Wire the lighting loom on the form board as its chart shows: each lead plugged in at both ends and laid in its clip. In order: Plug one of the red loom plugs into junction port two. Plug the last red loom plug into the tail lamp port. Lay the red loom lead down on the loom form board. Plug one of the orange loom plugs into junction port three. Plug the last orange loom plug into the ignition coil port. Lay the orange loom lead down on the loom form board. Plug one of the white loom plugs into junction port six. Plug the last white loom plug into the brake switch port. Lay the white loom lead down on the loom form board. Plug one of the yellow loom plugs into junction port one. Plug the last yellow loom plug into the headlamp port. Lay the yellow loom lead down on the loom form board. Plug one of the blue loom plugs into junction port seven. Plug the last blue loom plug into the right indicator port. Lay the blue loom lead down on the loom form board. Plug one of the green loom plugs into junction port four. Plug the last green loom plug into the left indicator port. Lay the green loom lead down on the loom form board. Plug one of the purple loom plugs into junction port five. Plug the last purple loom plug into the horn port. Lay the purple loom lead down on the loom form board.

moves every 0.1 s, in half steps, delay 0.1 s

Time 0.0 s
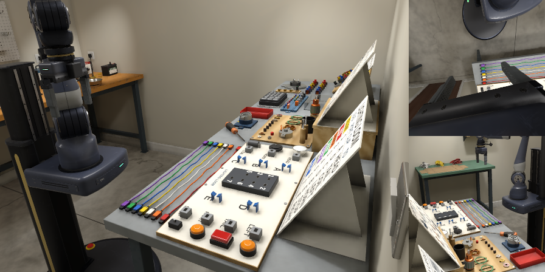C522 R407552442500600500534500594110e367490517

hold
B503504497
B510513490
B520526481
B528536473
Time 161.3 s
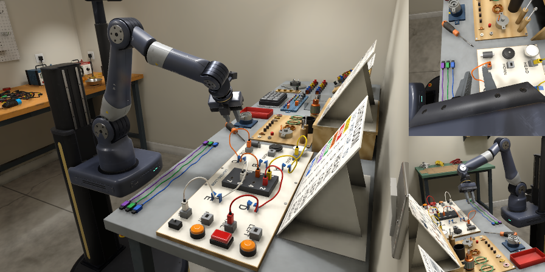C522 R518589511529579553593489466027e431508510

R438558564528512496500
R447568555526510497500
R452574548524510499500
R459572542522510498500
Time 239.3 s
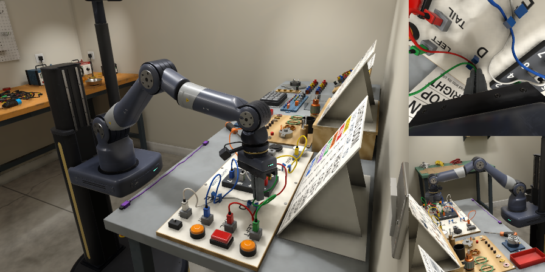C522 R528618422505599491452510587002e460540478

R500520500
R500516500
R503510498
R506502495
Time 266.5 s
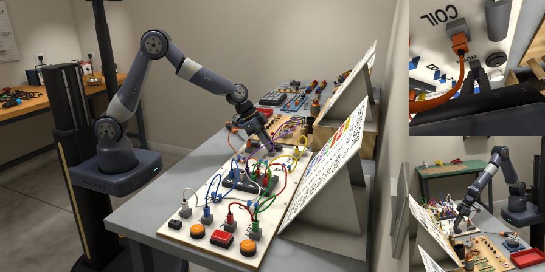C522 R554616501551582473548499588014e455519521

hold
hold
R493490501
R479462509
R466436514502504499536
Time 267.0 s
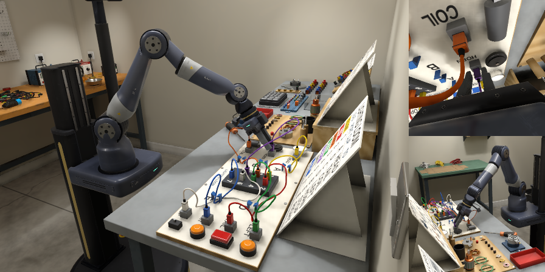C522 R553614502550582473548499588023e452517521

R460418514510512497500
R462420507518518496500
R473432498523522494500
R481444492525526493500
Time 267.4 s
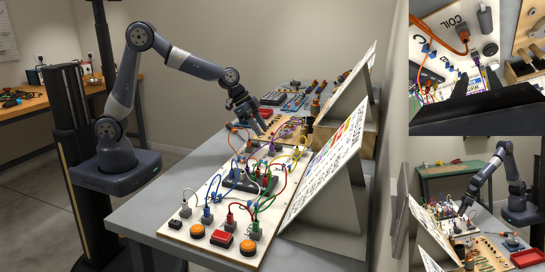C522 R545597504550583476556490582051e439510522

R483448488525528493500
R483450488526528495500
R483450488526526495500
R484452487525526493540
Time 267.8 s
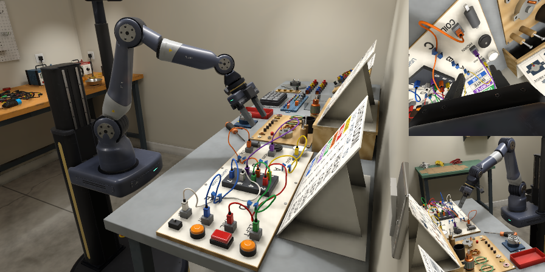C522 R542586502550585482571472565059e432507520

R486452486525528493540
R486452483525528493540
R488450482525526493539
R487452480525526493500
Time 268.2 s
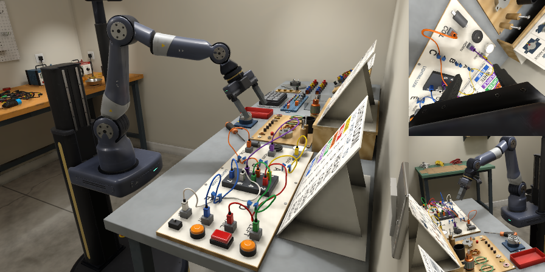C522 R539577499551585487579459546080e428506519

R488452479525528493500
R488454479526528495500
R490452477525526493500
R488454479525526493500
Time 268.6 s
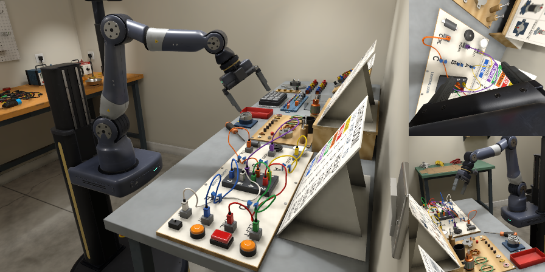C522 R537565495553584494584448517110e423505518

R488456479525526493500
R489460480522522493500
R493466485516518495500
R494476489512512498500
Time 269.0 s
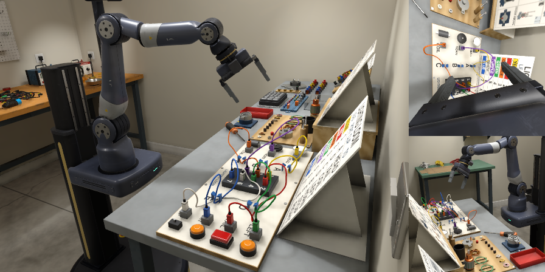C522 R535557491557582498582443495110e421504517

hold
R498498497502502499500
hold
hold
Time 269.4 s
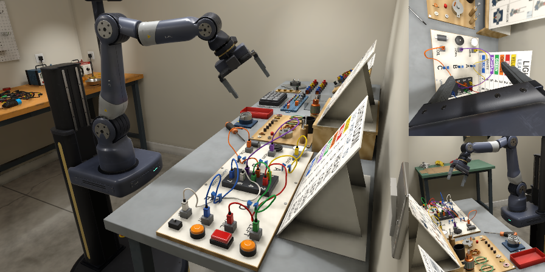C522 R534554489558582500581443487110e420504517

hold
R522500483501502502500
R548500464502506503500
R570502447504510505500
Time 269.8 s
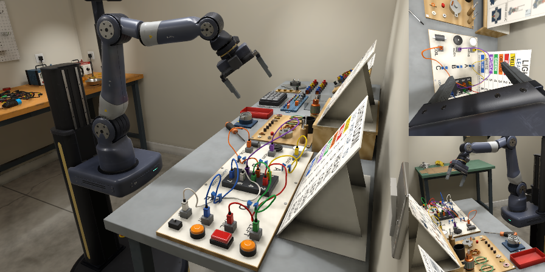C522 R538554487557582499581444485110e423505516

R577500442505512503500
R578500441505514503500
R569500445504512505500
R555500457502510503500
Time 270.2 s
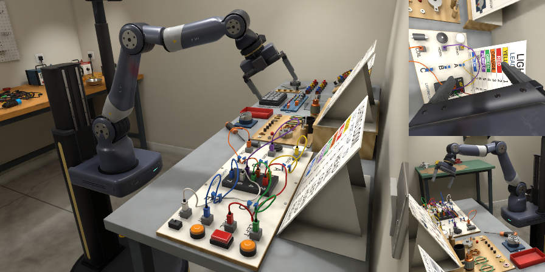C522 R554555475553584497582448476110e442513508

R539498469503506500500
R519496485
hold
hold
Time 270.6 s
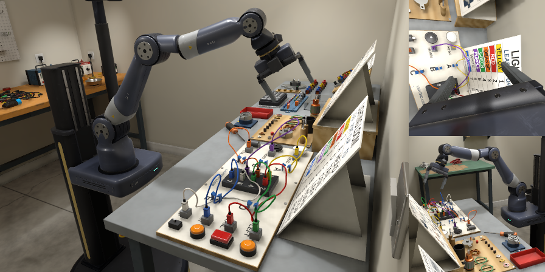C522 R562555469552585497581449472110e454522502

hold
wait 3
R497496500
hold
R498496501
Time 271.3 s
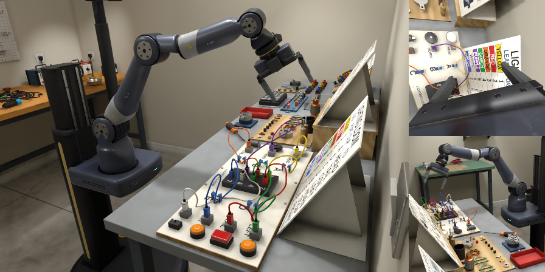C522 R562555469553585497581449472110e454522502

hold
hold
hold
R491508495506508498460
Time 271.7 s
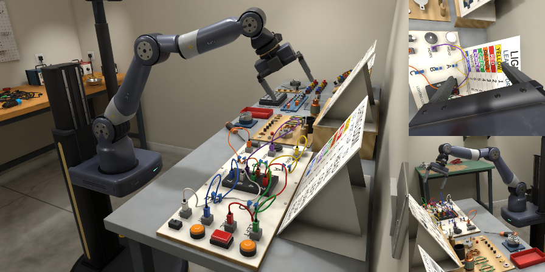C522 R562555470553585497581449472110e454522502

R487520490515518496460
R484530487519522495460
R483534485521524494460
R482534484522526493460
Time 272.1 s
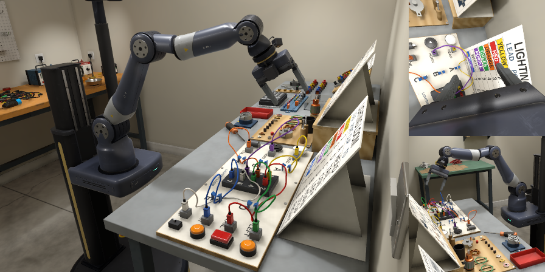C522 R559561467555583500574451454079e450519502

R482536484524528491460
R485540484522526493460
R492542486521524494464
R508548491516518495500
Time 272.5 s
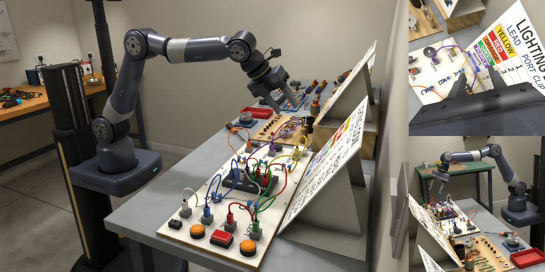C522 R557568464559581502562456435048e447517501

R522550495508510497500
R526544500
R521532501500500500500
R517524502
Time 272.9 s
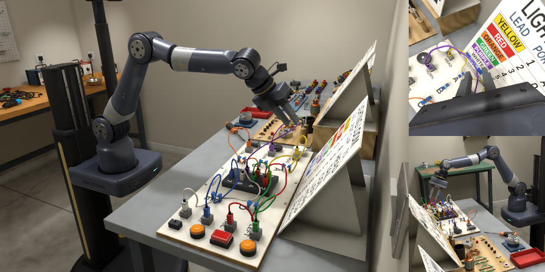C522 R562579463561579503557459428025e451521499

R514520502
R508512501
hold
hold
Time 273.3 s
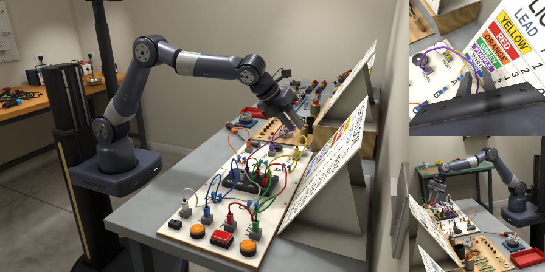C522 R565582463561579503557459428025e453523498

R497498500500500500474
hold
R497498500
hold
hold
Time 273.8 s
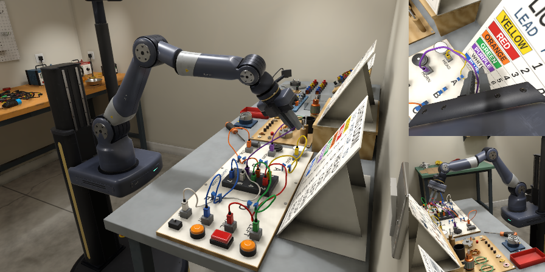C522 R565583463561579503557459428007e454523498

hold
hold
hold
R488504504498492504500
R479512512493484511500
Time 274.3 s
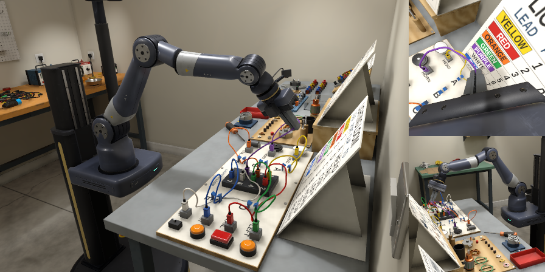C522 R564583463560580504559460430002e454523498

R473516514491478515500
R470518516490474516500
R465522517488472517500
R465522517486474518500
